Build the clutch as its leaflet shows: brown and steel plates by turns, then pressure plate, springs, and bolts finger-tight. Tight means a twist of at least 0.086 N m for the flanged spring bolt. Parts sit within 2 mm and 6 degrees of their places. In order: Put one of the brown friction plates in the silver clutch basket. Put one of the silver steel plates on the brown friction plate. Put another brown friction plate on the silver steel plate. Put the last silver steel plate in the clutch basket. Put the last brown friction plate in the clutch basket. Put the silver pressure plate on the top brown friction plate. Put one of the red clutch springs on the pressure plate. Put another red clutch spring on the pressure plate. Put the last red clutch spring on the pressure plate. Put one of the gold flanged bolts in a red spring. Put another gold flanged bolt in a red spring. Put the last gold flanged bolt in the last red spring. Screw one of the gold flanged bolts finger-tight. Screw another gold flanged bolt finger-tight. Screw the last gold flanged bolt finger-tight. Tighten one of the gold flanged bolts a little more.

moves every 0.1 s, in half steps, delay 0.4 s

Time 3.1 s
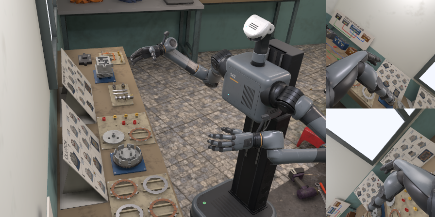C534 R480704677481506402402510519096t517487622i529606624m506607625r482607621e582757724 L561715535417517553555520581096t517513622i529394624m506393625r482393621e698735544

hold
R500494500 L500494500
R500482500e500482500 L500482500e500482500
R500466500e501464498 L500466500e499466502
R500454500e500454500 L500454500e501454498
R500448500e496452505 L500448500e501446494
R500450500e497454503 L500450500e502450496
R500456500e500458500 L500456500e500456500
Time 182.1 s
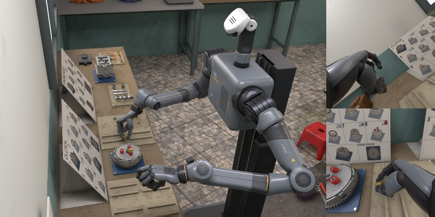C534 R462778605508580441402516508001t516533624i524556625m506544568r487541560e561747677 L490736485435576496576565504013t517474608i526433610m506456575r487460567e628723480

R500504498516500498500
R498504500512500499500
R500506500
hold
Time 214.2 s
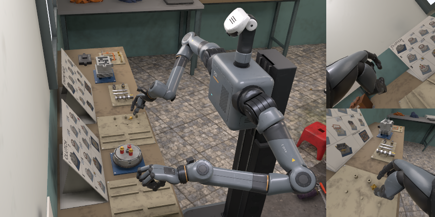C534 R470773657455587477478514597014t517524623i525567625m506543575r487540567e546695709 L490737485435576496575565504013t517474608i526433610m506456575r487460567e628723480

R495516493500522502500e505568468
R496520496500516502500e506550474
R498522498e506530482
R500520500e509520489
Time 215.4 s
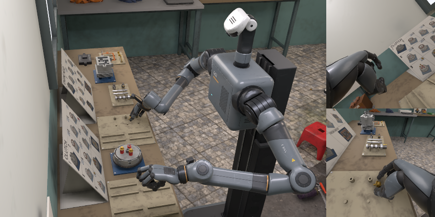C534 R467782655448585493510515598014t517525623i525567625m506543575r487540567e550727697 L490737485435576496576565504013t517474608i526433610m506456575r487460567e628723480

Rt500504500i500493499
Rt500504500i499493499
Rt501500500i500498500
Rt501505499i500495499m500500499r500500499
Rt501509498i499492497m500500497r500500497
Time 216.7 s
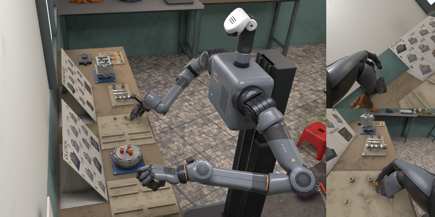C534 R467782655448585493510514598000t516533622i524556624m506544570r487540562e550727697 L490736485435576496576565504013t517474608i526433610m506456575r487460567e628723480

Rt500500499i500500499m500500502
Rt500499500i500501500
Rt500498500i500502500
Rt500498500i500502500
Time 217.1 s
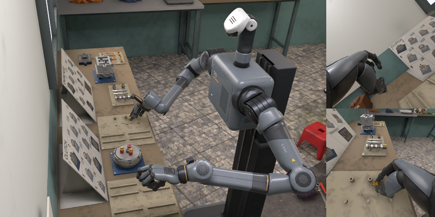C534 R467782655448585493510515598002t516532623i524557625m506544567r487540560e550727697 L490736485435576496575565504013t517474608i526433610m506456575r487460567e628723480

Rt500498500
Ri500504500m500500503r500500503
R500500500500504500500t501500500m500500504r500500504
R498498500500512500500t501500501i500504501m500500504r500500504e500520484
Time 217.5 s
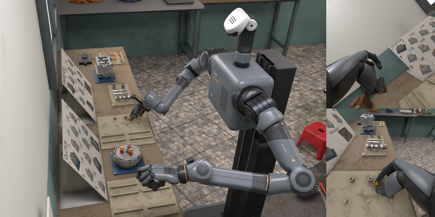C534 R467782655448585493510514598004t516531623i524558625m506544569r487540561e550727697 L490736485435576496576565504013t517474608i526433610m506456575r487460567e628723480

R496498498500514500500m500500503r500500503
Ri500501500
hold
hold
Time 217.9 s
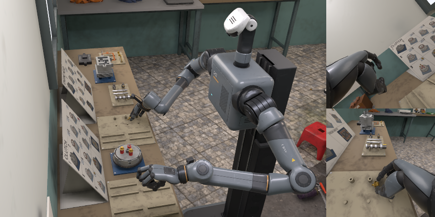C534 R467782656447585494513514598007t516529623i525562625m506543572r487540564e550727697 L490736485435576496575565504013t517474608i526433610m506456575r487460567e628723480

Rt500505500i499495500
Rt500506500i499496500
Rt500506500i499495500
Rt500506500i499495500
Rt501502499i500498499
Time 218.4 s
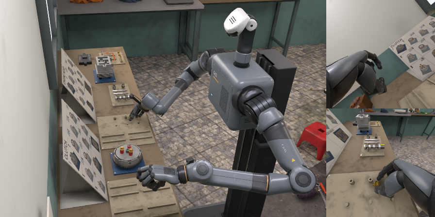C534 R467782655447585497518515597008t517529624i525563625m506543574r487540566e550730694 L490737485435576496576565504013t517474608i526433610m506456575r487460567e628723480

Rt501506498i500495498m500500499r500500499
Rt501510496i499492496m500500497r500500497
Rt501511496i499490496
Rt502510497m500500497r500500497
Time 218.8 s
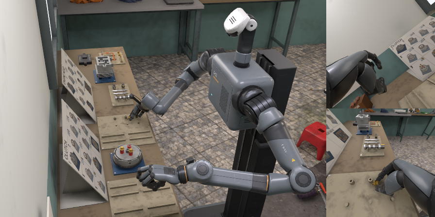C534 R467782655447585497517515597000t516534624i525559625m506543574r487540566e550730694 L490737485435576496575565504013t517474608i526433610m506456575r487460567e628723480

Rt503506498i500493498m500500497r500500497
Rt503503499i500496499m500500497
Rm500500497r500501497
hold
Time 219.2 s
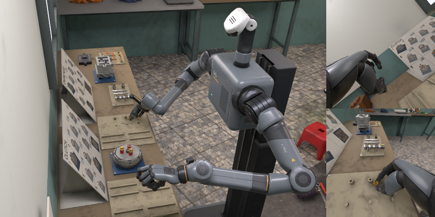C534 R467782655447585497518515597000t515536623i524558624m506544572r487540564e550730694 L490737485435576496576565504013t517474608i526433610m506456575r487460567e628723480

R500498500r500501499e506506497
R500494500e509512495
R500490500e509512495
R500484500502498500500e507508495
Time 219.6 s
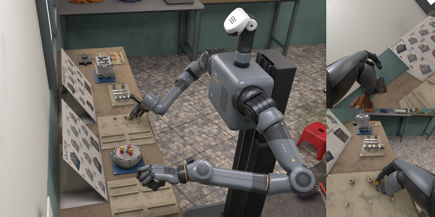C534 R467782655447585497517515597000t516535623i525558625m506544568r487541561e550730694 L490736485435576496575565504013t517474608i526433610m506456575r487460567e628723480

R500482496504492496500e505506494
R499482490511484493500e501510490
R499482486515478487500e497512488
R498486482520470484500e493510487
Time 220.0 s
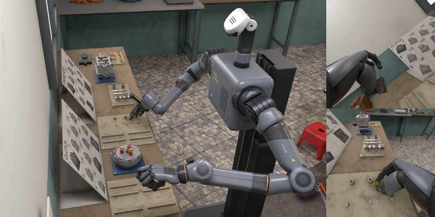C534 R467781655447585497518515597000t517535623i525558625m506544567r487541559e551732693 L490737485435576496575565504013t517474608i526433610m506456575r487460567e628723480

R496488478524464482500e482500494
R496490478526462480500
R498490478526460478500
R498492476524460478500
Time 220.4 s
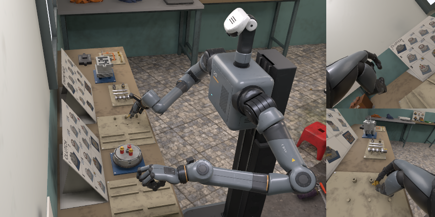C534 R467777654451587497509508599000t517535623i525558625m506544567r487541560e552734691 L490736485435576496575565504013t517474608i526433610m506456575r487460567e628723480

R498492476524460480500
R498490476524462480500
R498490474524462478500e464476503
R498490474524460478500
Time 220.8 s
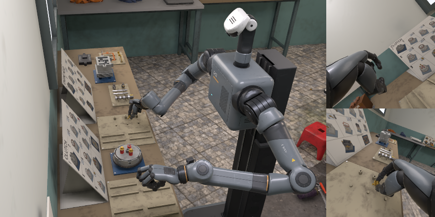C534 R467775649467594503478489597000t517535623i525558625m506544567r487541560e546732691 L490737485435576496576565504013t517474608i526433610m506456575r487460567e628723480

R498492476524460478500
R500492476524462480500
R500492474524462480500
R500492474524460478500
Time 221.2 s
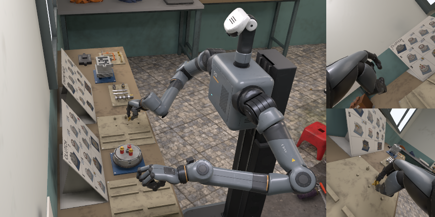C534 R467773644479597512452479585000t517535623i525558625m506544567r487541560e538727692 L490736485435576496575565504013t517474608i526433610m506456575r487460567e628723480

R498492476522462480500
R498494480520466482500
R502496484517474486500e478484496
R501496488511482491500
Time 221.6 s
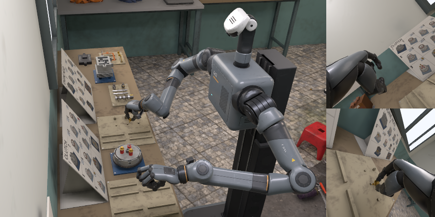C534 R467771638490595528423474558000t517535623i525558625m506544567r487541560e532724691 L490736485435576496575565504013t517474608i526433610m506456575r487460567e628723480

R501496492505490494500
hold
R500500500500498500500
hold
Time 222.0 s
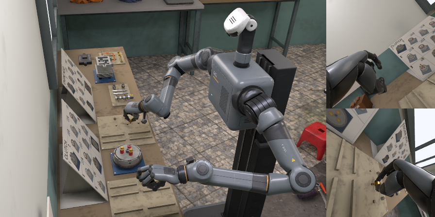C534 R467770634494591542408479533000t517535623i525558625m506544567r487541560e527720690 L490737485435576496576565504013t517474608i526433610m506456575r487460567e628723480

hold
R501498494500496500500
R501494486500488500500
R504490474502476500500
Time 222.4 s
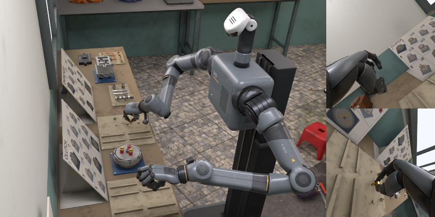C534 R467769633494590544406481527000t517535623i525558625m506544567r487541560e526719690 L490736485435576496575565504013t517474608i526433610m506456575r487460567e628723480

R506488462502466500500
R505482450500456502500
R505478442500448502500
R506476436500442502500t501505499i500494498e493466513
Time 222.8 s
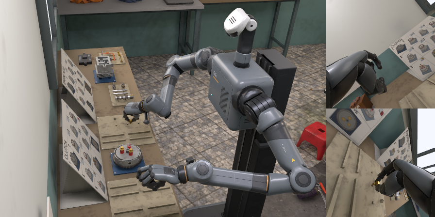C534 R467769632492590543405480523000t517535623i525558625m506544567r487541560e526719690 L490737485435576496576565504013t517474608i526433610m506456575r487460567e628723480

R506476434500438502500t501506499i500493498m500501499e495462516
R506474434500438502500t501507498i500492497m500501498r500501499e495464512
R506476434500438500500t501509498i499492497r500501498e495464514
R506478434500438500500t502510497i499491496m500500498r500501498e495464512
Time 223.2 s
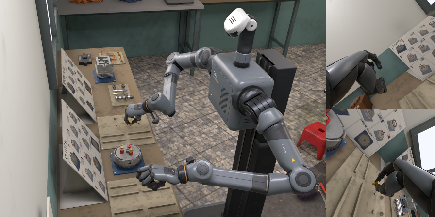C534 R467765621478589540402480491000t517535623i525558625m506544567r487541560e525715692 L490737485435576496576565504013t517474608i526433610m506456575r487460567e628723480

R506478434500438502500m500500498e493466507
R504480434500438502500t503510497i499491497r500500499e490468503
R504484434500438500500
R502490438500444500500
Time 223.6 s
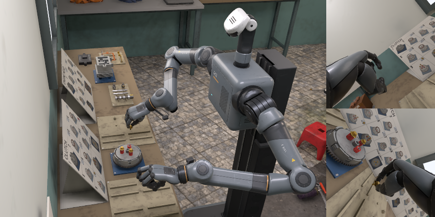C534 R468760606461588527417479448000t516535623i524557624m506545566r487542559e523707694 L490737485435576496575565504013t517474608i526433610m506456575r487460567e628723480

R501494444498454502500
R501500452498464500500
R502506460500474500500
R501510468500486500500
